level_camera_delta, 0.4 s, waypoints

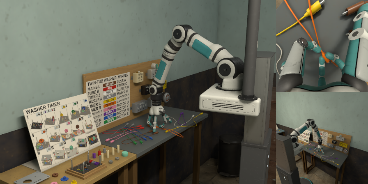R 128 719 2112, 6 100 -4, -85 7 53, 19, tips 0 -17 132, 112 -37 130, 11 14 133, -11 14 133, -113 -36 129. Base. Camera 721, 0 22 97, 100 0 0

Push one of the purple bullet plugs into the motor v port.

R500502499500500500522t500484500i502500498m486514489r513512489l500500500 B500500500
